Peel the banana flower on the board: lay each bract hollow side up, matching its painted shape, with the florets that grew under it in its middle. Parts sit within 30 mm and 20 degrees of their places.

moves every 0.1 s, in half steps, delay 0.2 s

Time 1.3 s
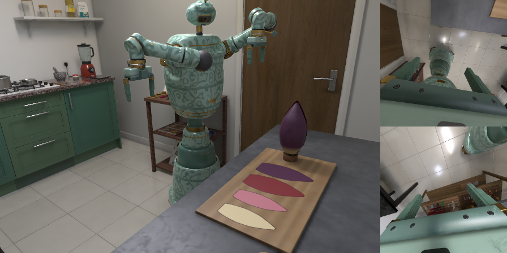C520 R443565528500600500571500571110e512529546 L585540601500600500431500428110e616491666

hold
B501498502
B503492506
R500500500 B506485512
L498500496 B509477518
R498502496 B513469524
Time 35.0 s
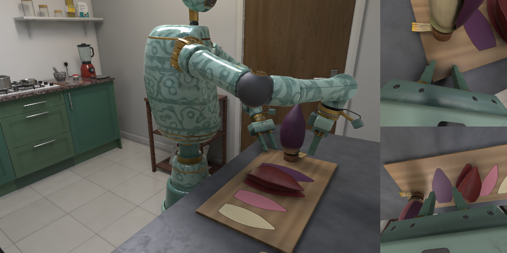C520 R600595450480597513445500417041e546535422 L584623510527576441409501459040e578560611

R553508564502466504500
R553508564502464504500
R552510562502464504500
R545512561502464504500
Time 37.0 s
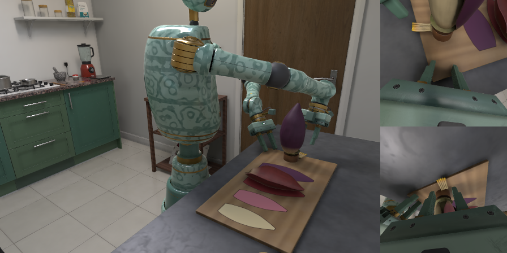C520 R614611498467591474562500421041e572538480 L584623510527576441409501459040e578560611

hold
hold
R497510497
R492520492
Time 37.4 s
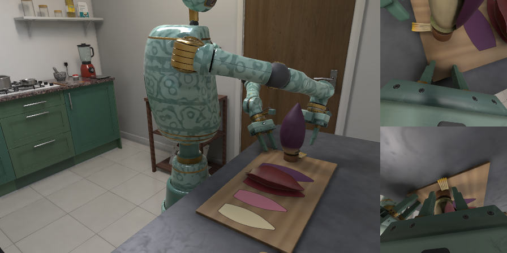C520 R614612498468591474562500422041e572538480 L584623510527576441409501459040e578560611

R489530490
R491534491500498500500
R495532493
R497526499
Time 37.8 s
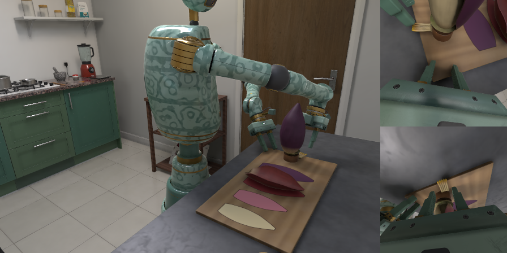C520 R612618496468591473563500422041e571541479 L584623510527576441409501459040e578560611

R498520501
R500512500
R502506499
hold
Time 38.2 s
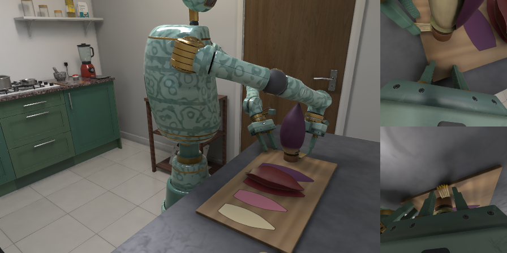C520 R612622496468591473563500422041e570544481 L584623510527576441409501459040e578560611

hold
R500500500500500500484
hold
hold
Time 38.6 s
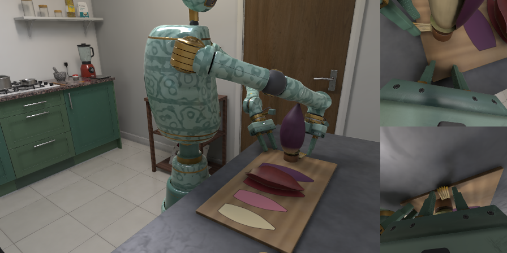C520 R612622496468591473563499422038e570544481 L584623510527576441409501459040e578560611

hold
hold
R499494498
R499488498
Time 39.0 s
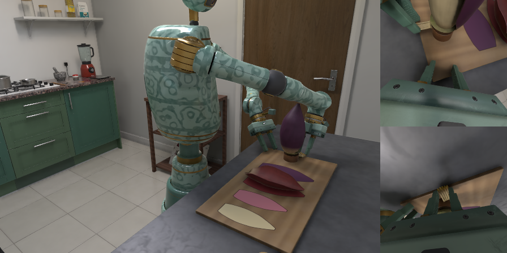C520 R612622496468591473563499422025e570544481 L584623510527576441409501459040e578560611

R504478498
R506468499
R510460498
R511460495
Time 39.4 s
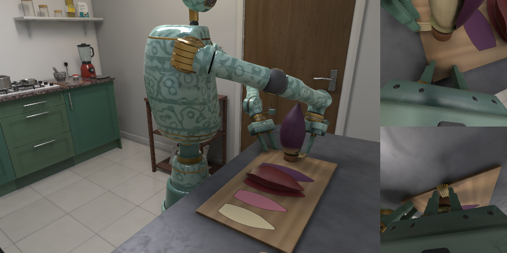C520 R612619496468591473563499422025e571541479 L584623510527576441409501459040e578560611

R511464495
R510474498
hold
R500496500
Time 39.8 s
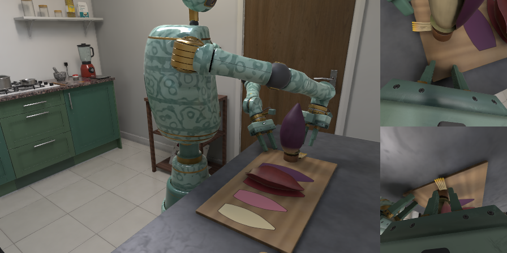C520 R615611495468591473563499422025e572536478 L584623510527576441409501459040e578560611

hold
hold
R497510499500500500516
R493520499500498500500
